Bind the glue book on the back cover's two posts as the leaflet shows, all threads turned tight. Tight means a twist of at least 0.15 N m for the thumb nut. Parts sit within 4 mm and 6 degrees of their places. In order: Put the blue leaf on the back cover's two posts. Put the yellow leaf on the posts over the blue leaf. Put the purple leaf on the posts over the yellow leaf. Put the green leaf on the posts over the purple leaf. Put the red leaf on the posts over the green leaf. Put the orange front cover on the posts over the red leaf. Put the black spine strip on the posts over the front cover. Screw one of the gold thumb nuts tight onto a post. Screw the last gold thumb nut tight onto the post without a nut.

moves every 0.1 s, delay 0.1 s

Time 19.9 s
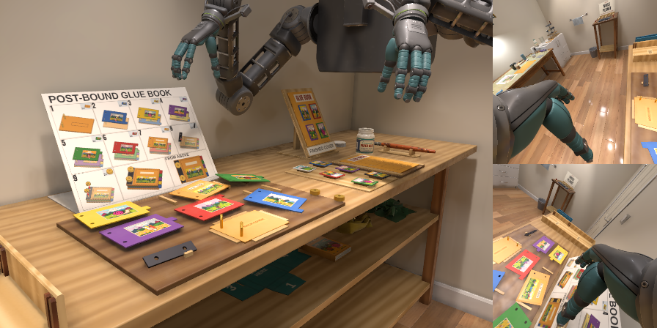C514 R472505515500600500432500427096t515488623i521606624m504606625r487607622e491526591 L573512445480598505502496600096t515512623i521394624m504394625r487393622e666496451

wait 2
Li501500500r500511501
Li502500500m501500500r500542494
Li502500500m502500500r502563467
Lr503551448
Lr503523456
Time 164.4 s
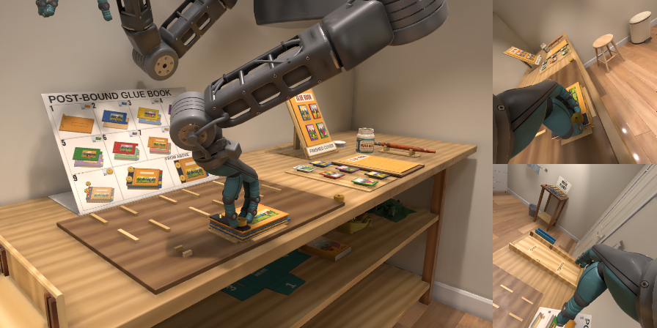C514 R419474459500600500432500427096t515488623i521606624m504606625r487607622e438495535 L501571426500600500445500416020t516471624i524436626m506436626r490457556e558477399

L501497500500450500500t500506500i500494500m500493500r500501505e544499487
L502498500500441499500t499504500m500496500r500503506
L501499501500439500500r500502507
L501500501500444500500r500501505e548495493
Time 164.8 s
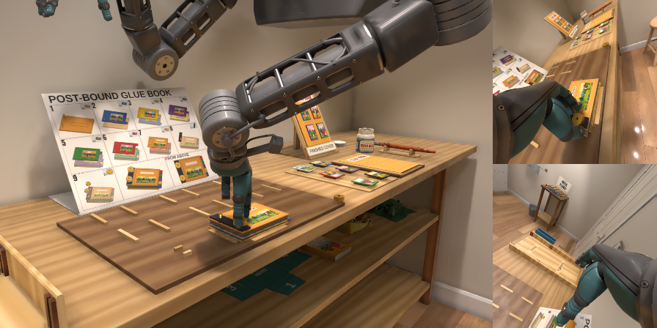C514 R419474459500600500432500427096t515488623i521606624m504606625r487607622e439495535 L501570426501600500515499401034t515477624i524429626m506429626r490459561e579477395

L501500501500450501500
L500500501500455501500r500500502e534498500
L500500502501460501500e532506506
L501500502501464500500
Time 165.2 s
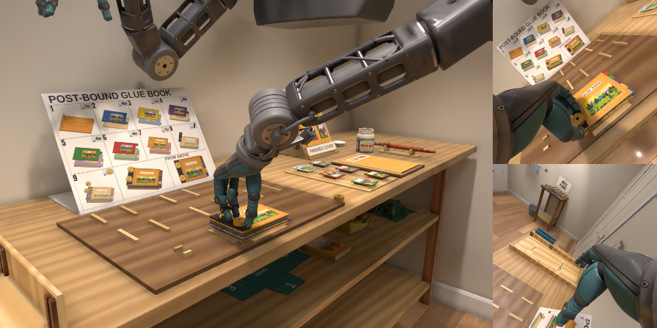C514 R419474459500600500432500427096t515488623i521606624m504606625r487607622e438495535 L502569426501600499569499428034t515478624i524428626m506429626r490460565e590475394

L500500501500466500500
L499499501500466500500
L499500501500464501500e527526525
L500500500500463501500
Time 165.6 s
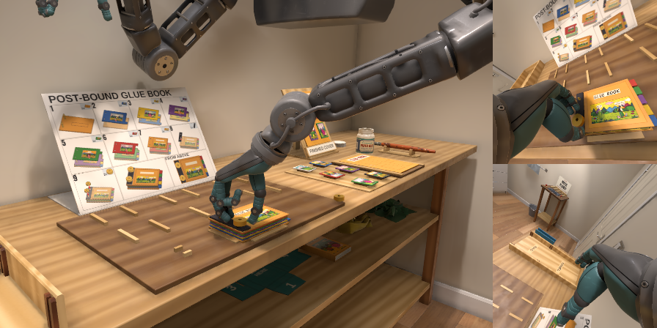C514 R419474459500600500432500427096t515488623i521606624m504606625r487607622e438495535 L502569427501600501596499473034t515478624i524428626m506429626r490460566e602482401

L500500500500459500500
L499500500500451500500
L498500500499444500500
L499501501499439500500e494545557
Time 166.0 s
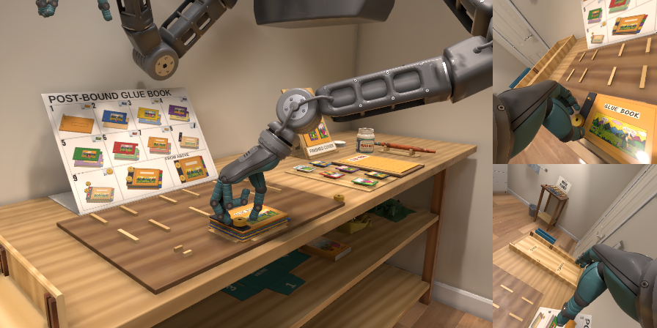C514 R419474459500600500432500427096t515488623i521606624m504606625r487607622e439495535 L501569427501600502598499522034t515478624i524428626m506429626r490460566e608493412

L499500500499437500500
L499501499500437499500
L500501501500438499500e459531557
L500503501500439499500
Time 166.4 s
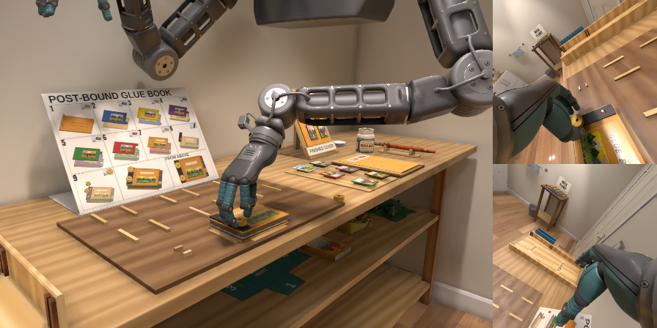C514 R419474459500600500432500427096t515488623i521606624m504606625r487607622e438495535 L500569427499600501539499592034t515478624i524428626m506429626r490460566e598512440

L500503501499443498500
L500503502500455498500
L499502502500470498500
L500501501500485499500
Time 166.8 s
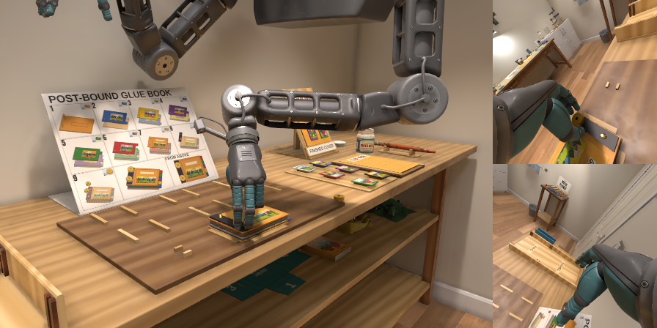C514 R419474459500600500432500427096t515488623i521606624m504606625r487607622e439495535 L500570427499600500470500596034t515478624i524428626m506429626r490460566e582517456

L499501501
hold
hold
Lt500498500i500503500m500503500
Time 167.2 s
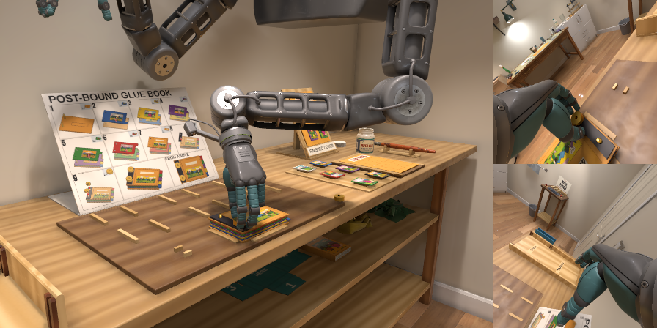C514 R419474459500600500432500427096t515488623i521606624m504606625r487607622e439495535 L500570427500600500463500593034t515478624i524428626m506429626r490460566e581517457

L499500499t500490500i500511500m500506500
Li500506500
L500500499500502500500t500496500i500506500m500506500e502500494
L500500500500510500500t500501500m500501500
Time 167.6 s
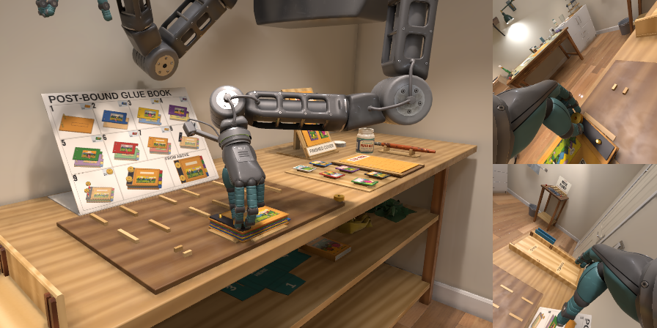C514 R419474459500600500432500427096t515488623i521606624m504606625r487607622e439495535 L500570427500600500463500593021t515471625i524435626m506434626r490460566e581517456

L500500500500521500500t501491497i499508498m500505498r500500499
L500500501500537500500t502480493i498511496m500508496r500500497
L500500501500550500500t503474490i497514495m499512495e543488460
L500499500500558501500t502476491r500500497
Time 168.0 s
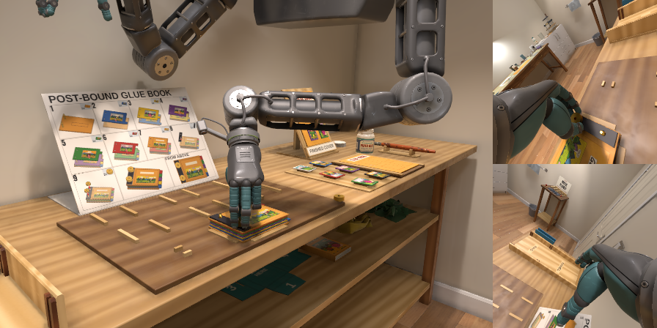C514 R419474459500600500432500427096t515488623i521606624m504606625r487607622e438495535 L500571427501600500508500600017t516469623i524438625m506436625r490460563e592515446

L500499499500561501500t502476491m500512495r500500497e543472444
L500499500500562501500t501476491
L500499499500562501500r500500497
L499499500501561500500e513457441
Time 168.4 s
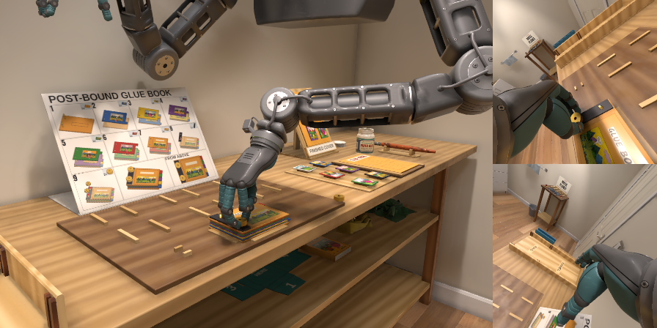C514 R419474459500600500432500427096t515488623i521606624m504606625r487607622e439495535 L501571428501600500580500560017t516469624i523438625m506437625r490460560e607503425

L499499500501560500500r500499497
L499500499501553500500
L499500500501544501500
L499500500501539500500t500477491m500510496r500499499
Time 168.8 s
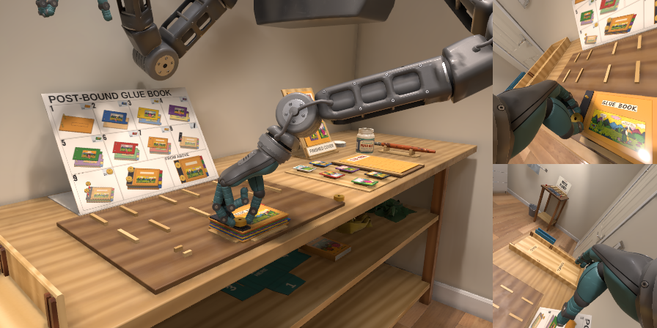C514 R419474459500600500432500427096t515488623i521606624m504606625r487607622e439495535 L502571427501600500600499492016t517469624i523438625m506437625r490459557e605487405

L500500500501537500500
L500500499500535500500
L500500499500534500500t498477492i499512496m500509496r500499499
L500500499500534499500
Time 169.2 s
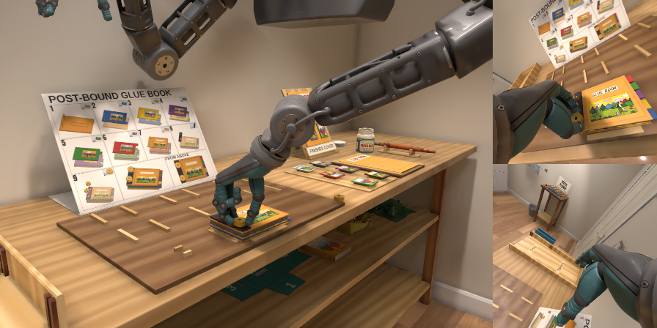C514 R419474459500600500432500427096t515488623i521606624m504606625r487607622e439495535 L502571426500600500585500447016t519468624i524437625m506437625r490458556e594476395

L500500500501538499500t495478492i498513496
L500500500501541500500t495479492
L500500500501540500500t494481493i498512496m500508497
L500500500500536500500
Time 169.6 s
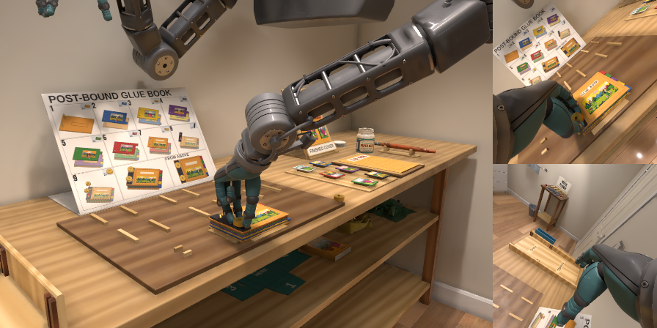C514 R419474459500600500432500427096t515488623i521606624m504606625r487607622e439495535 L502571426500600500553500415016t519468624i524437626m506437625r490457556e587476394

L500500500500534500500t493482493
L500500500500532500500e470500503
L500500500500529500500t494483494i497511497
L500500500500525500500t494481493i497511496
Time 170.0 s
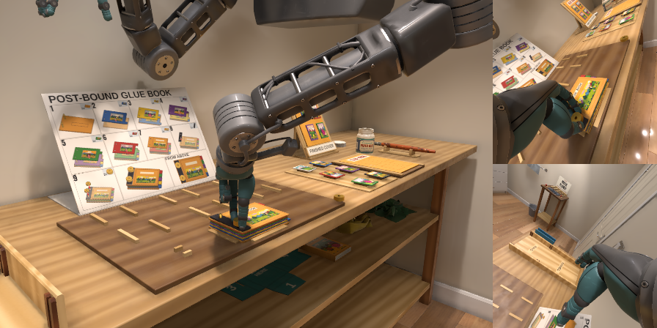C514 R419474459500600500432500427096t515488623i521606624m504606625r487607622e439495535 L501571426500600501510501401016t518468624i525438625m506437625r490457556e576478396

L500500500500516500500
hold
Lt493480492i499512496m500509496
Lt493479492m500510496
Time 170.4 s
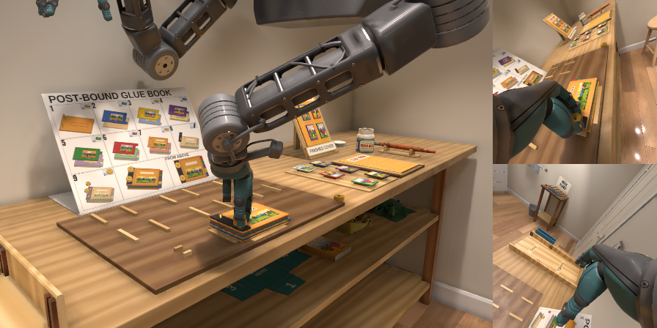C514 R419474459500600500432500427096t515488623i521606624m504606625r487607622e439495535 L502571426501600501492501400015t518468624i525438625m505437625r490457556e570478396

Lt492478492i498513496
L499499500499504500500
L499499500499511500500
L498500500500518500500t491480492i498512496
L498500500500523500500t491482492i498511496m501509496
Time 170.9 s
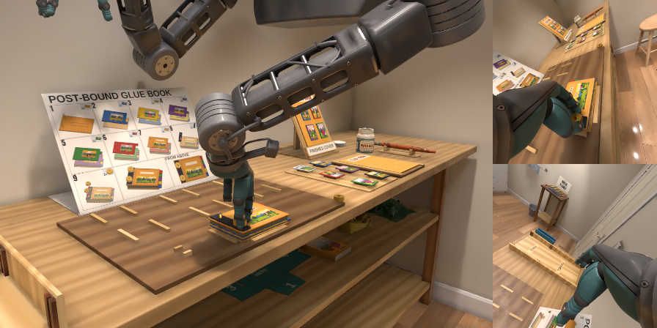C514 R419474459500600500432500427096t515488623i521606624m504606625r487607622e439495535 L502571426501600500480500402015t517468624i524438626m505437625r490457556e567478397

L498500500500524500500t491483493i499510496m501508496
L499500501500523500500t491484494m501507497
L498499500500517500500t490481493i498511497m500508497
L498499501500510500500t490479491i498509497m500511496
